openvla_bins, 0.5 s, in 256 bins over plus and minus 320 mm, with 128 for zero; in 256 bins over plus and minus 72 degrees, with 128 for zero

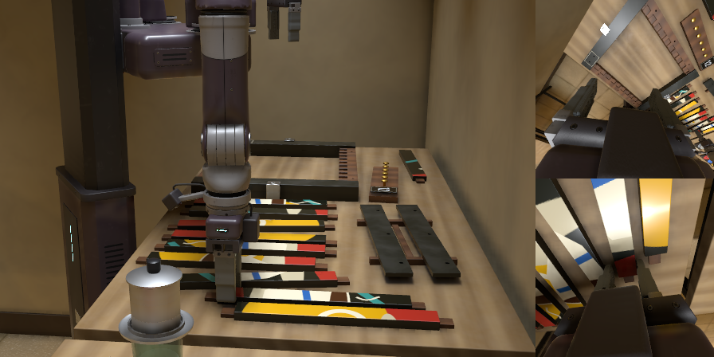R -59 165 1041, 0 97 26, -11 26 -96, 42. L 41 -373 1786, 0 96 27, 48 23 -85, 94. Base. Camera 456, 0 -96 -26

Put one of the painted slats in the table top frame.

137 116 121 128 128 128 124 128 128 128 128 128 128 255 128 128 128
